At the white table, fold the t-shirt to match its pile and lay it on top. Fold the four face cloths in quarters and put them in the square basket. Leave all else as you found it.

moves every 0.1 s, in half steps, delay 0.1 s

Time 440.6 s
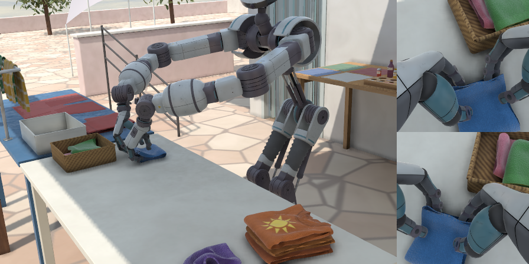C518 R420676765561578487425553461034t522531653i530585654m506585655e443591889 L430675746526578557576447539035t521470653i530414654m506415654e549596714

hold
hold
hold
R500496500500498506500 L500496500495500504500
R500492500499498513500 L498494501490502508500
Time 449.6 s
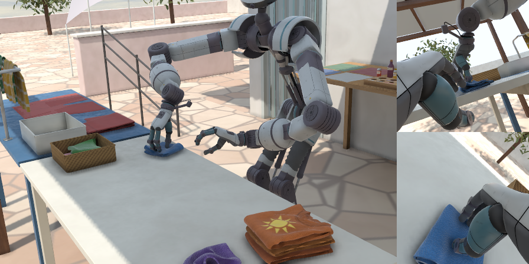C518 R451680769499600498434498425040t522528654i530588654m506589654e443594899 L495686783414551494548583529056t521480653i530404654m506404654e617637709

R519502514502532499500i500500501e505516485
R521506515502528499500t500498500
R522504517503524501500
R522506517503520501500i499500500
R522504517500518500500
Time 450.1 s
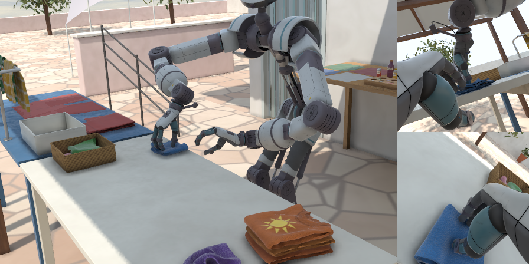C518 R456680773499600498417498444040t522528653i530588655m506589654e444598896 L495686783414551494548583529056t521480653i530404654m506404654e617636709

R522504517502514499500t500497500
R522504517502510499500m499499500e500504496
R524504516502508499500t499497500i500500499
R521504515502508499500
R515504509
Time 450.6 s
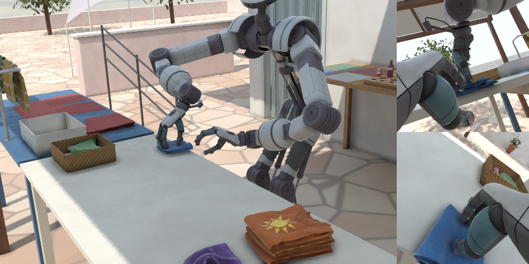C518 R462680777499600498412498452041t521527653i529588654m505588654e445600896 L495686783414551494548583529056t521480653i530404654m506404654e617637709

hold
Rt500499500i500501500
Rt500504500i500499500m501499500
Rt501507499i500496499m501497499
Rt501508499i500495499
Ri500496500
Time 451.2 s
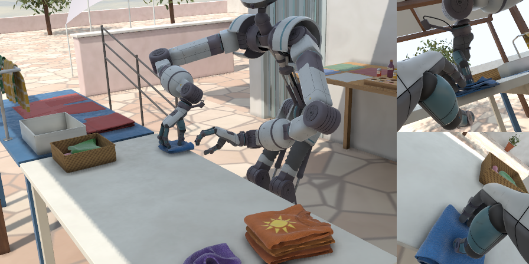C518 R462680777499600499412498453033t522532652i529585653m506586654e445601896 L495686783414551494548583529056t521480653i530404654m506404654e617637709

Rt500502500i500499500
Rt500499500
Ri500501501m500499501
R501502502t500498501 L497498497498500501500
R506502504500498500500 L491496495497500503500
R511504506500496500500 L488494492497500508500
R515504509502496499500i500499500m500498500 L487492490495500509500
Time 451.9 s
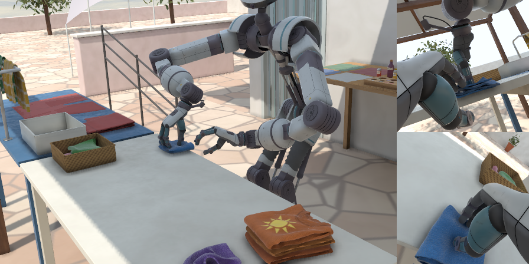C518 R463680777499600498412498452033t522532653i529585655m506585655e445601896 L494685782413550493546584528056t521480653i530404654m506404654e617637709

R515502509502496499500 L486492488495500509500
R512504508t500499500 L487492490495500509500
R509504505m500498500 L491494493
R503504503502498499500 L494496496499500503500
L499500498
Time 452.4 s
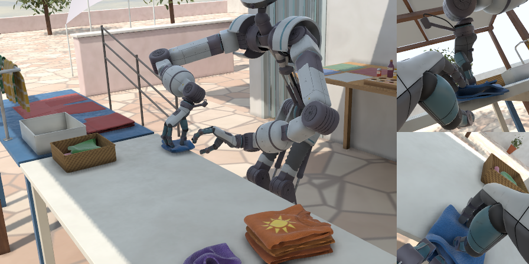C518 R466680779499600499413498450031t522533653i529585655m506584655e445601897 L491683780410544491540588524056t521480653i530404654m506404654e615637709

hold
L500500500
hold
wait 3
L506500504t500502500i500498500m500498500
L512500508t500505500i500495500m500495500
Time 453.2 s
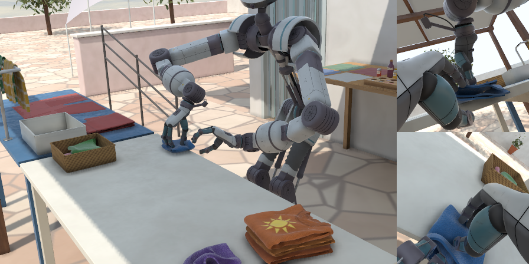C518 R466680779499600499414498450031t522533653i529585655m506584655e445601897 L492683780410543491540588524057t521481653i530404654m506403654e616637709

L514500507t500508500i500492500m500492500e502498499
L512500508i500494500m500494500e499498498
L509498507
L506496504
L500490500
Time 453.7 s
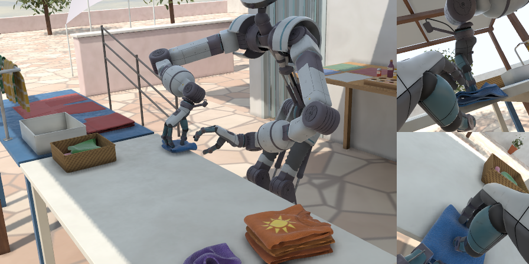C518 R466680779499600499414498450031t522532653i529585655m506583655e445601897 L494682782410543491540588524072t521488653i530396654m506396654e617637709

L500488500
hold
hold
hold
L491500495
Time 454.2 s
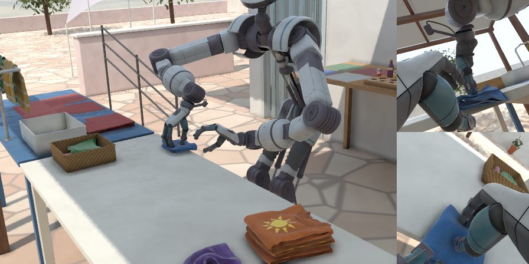C518 R466680779499600499414498450031t522532653i529585655m506583655e445601897 L494681782410543491540588524072t521488653i530396654m506396654e617636709

L484500492
L479500487
L477500486
L473500483e483494496
L472500484e481492497
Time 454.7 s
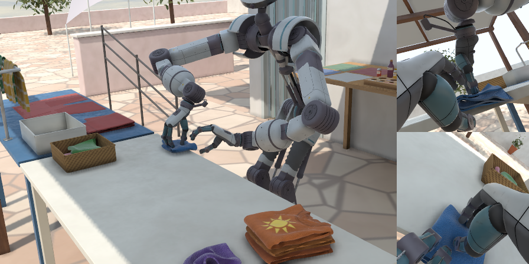C518 R466680779499600499414498450031t522532653i529585655m506583655e445601897 L489681779410543491540588524072t521488653i530396654m506396654e614636708

L471500482
L471500482
L473498483
L477494486
L485488491501500497500
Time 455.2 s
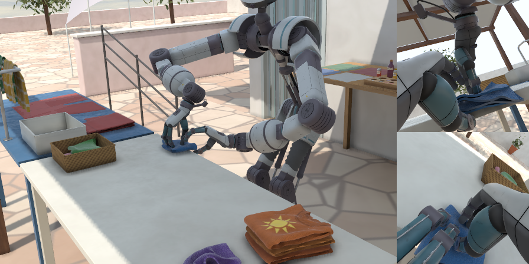C518 R466680779499600499414498450031t522532653i529584655m506583655e445601897 L481680774410543491540588524072t521488653i530396654m506396654e611634708

L494484496
L499488498501500497500
L500496500
hold
hold
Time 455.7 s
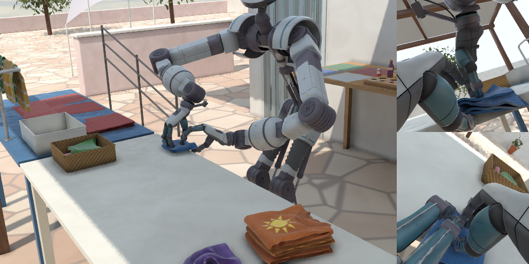C518 R466680779499600499414498450031t522532653i529584655m506583655e445601897 L481678774411545492542587525072t521488653i530396654m506396654e612633707

R500492504495500498500 L497494499501500497500e496492495
R499482507491500495500 L497488497502500495500e497488493
R496474510486498493500e496490543 L495484498504500494500e499486492
R493472514482498494500e498490553 L494486496506500493500e500486494
R492474516481498497500t499498500i500501500m500503500 L491484495504500494500
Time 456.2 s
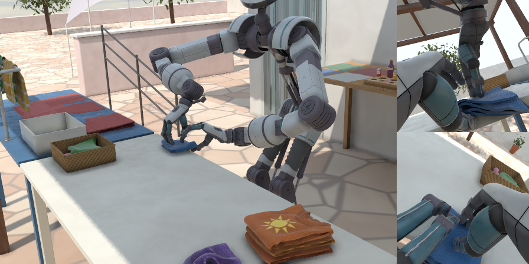C518 R465674781503599487414496449031t522532653i529584655m506583655e444599906 L479675773413549493546584528072t521489653i530396654m506396654e611630705

R494480516484496498500t499496500i500504500m500506500 L494488496504500494500
R496490510 L497496499
L499500498
R500502500498500501500
hold
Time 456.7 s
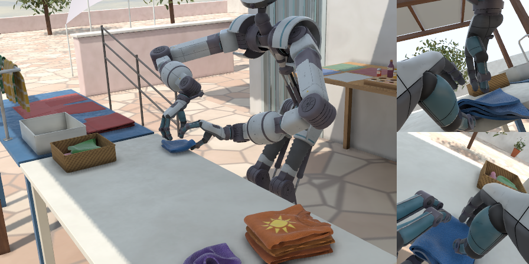C518 R464672782503598482415493448040t521528653i529588655m506589655e445600913 L479674773414551494548583529072t521489653i530396654m506396654e611629705

hold
R498494510494500502500t500498500i500501500m500501500 L500498500499500498500t500496500i500502500m500502500
R495490519488500507500t500495500i500505500m500505500 L500500500501500497500t500493500i500505500m500505500
R496490528482498510500t500492500i500508500m500508500 Li500505500m500505500
R498490531479498513500t500490500i500510500m500510500e514514559 L503504501501500497500t500495500i500505500m500505500
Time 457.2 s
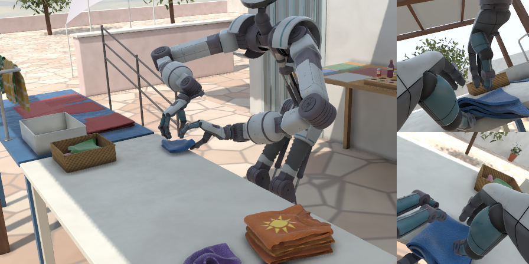C518 R463670786499596474416485448049t521523653i529593655m506593655e446601921 L479674773415552494549582529063t521483653i530400654m506400654e611628704

R502492532478498514500e517518560 L503504501t500496500i500505500m500505500
R506494530476496516500e522524562 L503504501501500497500i500505500m500505500
R509498531475496519500e525530559 L503504503t500497500i500505500m500505500
R512500530476498521500e525534555 L503504503501500497500t500497500i500505500m500505500
R521506530477496523500e528542547 L503506503503500497500t500496500i500505500m500505500
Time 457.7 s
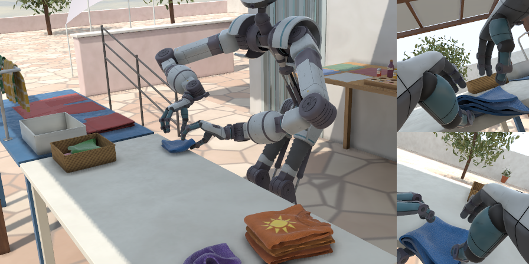C518 R465668794483586452422458453063t521516653i529600655m506600655e452608936 L480675773416555495551581530049t521478653i530409655m506409654e612628704

R527508528475496523500e530544542 L501504502t500496500i500505500m500505500
R533514527476496525500e532548536 L503506501t500496500i500505500m500505500
R538516528477496527500e533548532 L503504501t500496500i500505500m500505500
R538520530478498526500e532548526 L503506501t500496500i500505500m500505500
R539524525480498526500e528548516 L503506503t500496500i500505500m500505500
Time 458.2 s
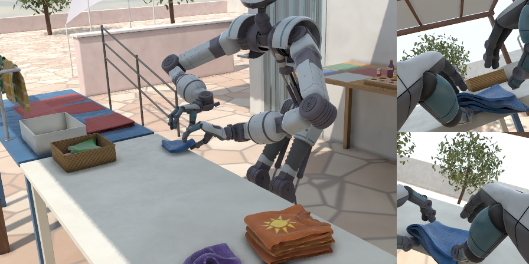C518 R473670800468570436436434461063t521516653i529600655m506600655e460620946 L480676773417555496551580531036t522473653i530416655m506416654e612629705

R540532518482498525500e527552502 L503504503t500496500i500505500m500505500
R541542511484500524500e526558489 L505504502t500496500i500505500m500505500
R538552504486500523500e526560478 L503504501t500496500i500505500m500505500
R532558498488500522500e523556473 L503504501t500496500i500505500m500505500
R513556495488500518500e517546473 L503506501t500495500i500505500m500505500
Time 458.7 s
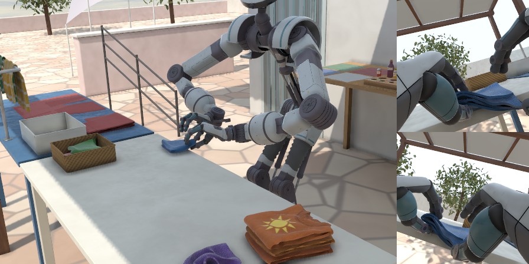C518 R482680802455551427453417471063t521516653i529600655m506600655e467634943 L481677774417555496551580531023t522467653i530424655m506424655e612629705

R498548494490500513500e510532478 L503504501t500495500i500505500m500505500
R494528496495500509500 Lt500495500i500505500m500505500
Lt499495500i500506500m500505500
Lt499495500i500506500m500506500
Lt499494500i500507500m500506500
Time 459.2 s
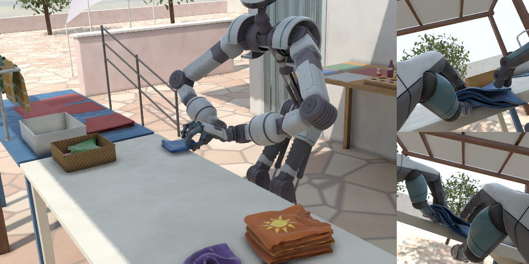C518 R482686802451544425459412475063t521516653i529600655m506600655e468639940 L482678774417555495551580531011t522462654i530430656m506431655e612630705

R499500498 Lt499493499i500508499m500507499
Lt500497499i500508498m500507499
Lt500487497i500510497m500505498
Lt502472491i499517493m501508495
Lt503460485i498525489m501512493
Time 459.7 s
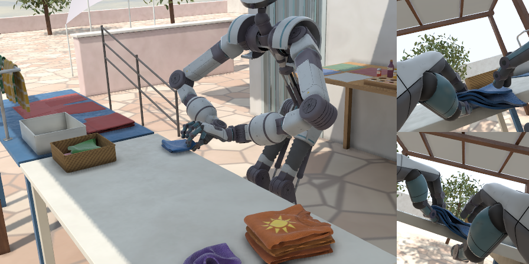C518 R482686801451544425459412475063t521516653i529600655m506600655e468639940 L482678774417555495551580531006t522462654i530435656m506435655e612630705

Lt504457482i498527487m501513492
Lt504459483
Lt504459483m502513493
hold
R498498496 Lt504459483i498528487
R494492490
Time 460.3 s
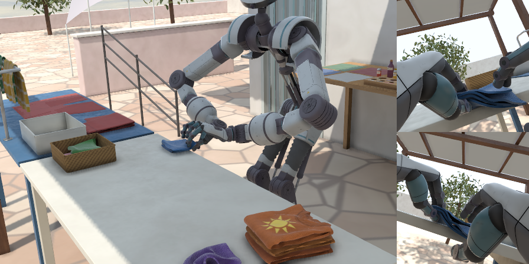C518 R481686801451545425459412475063t521516653i529600655m506600655e468639940 L482678774417555496551580531005t522460654i530435656m504436655e612630705

R487490484499500503500
R482490484 Lm503514493
R480492482 Lt504458483
R475494482
R470496480e488490488
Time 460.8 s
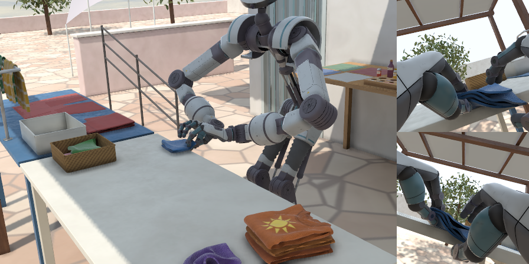C518 R477684796451544425460412475063t521516653i529600655m506600655e467638938 L482678774417555495551580531005t523460654i531435656m508435655e612630705

R466496480e488488486
R472492484e490488491
R481486491
R487478495503500497500
R491470495503500492500
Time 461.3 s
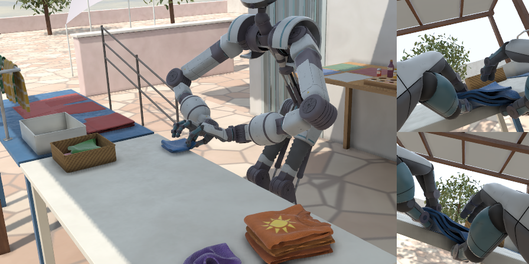C518 R470681793451545425459412475063t521516653i529600655m506600655e464635936 L482678774417555495551580531005t523460654i531435656m508435655e612629705

R491470495504500490500
R491476493506500489500
R493484494505500491500
R497494499
R500500500502500499500
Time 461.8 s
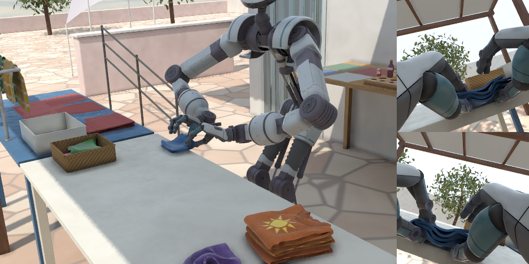C518 R468676791455551427452417471063t521516653i529600655m506600655e463631938 L482678774417555495551580531005t523460654i531435656m508435655e612629705

R500500500
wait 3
Rt500503500i500498500m500498500
R501500502501500497500t500506500i500495500m500495500e495492498
R501502502m500495500
R501502502501500497500t500504500i500495500m500495500
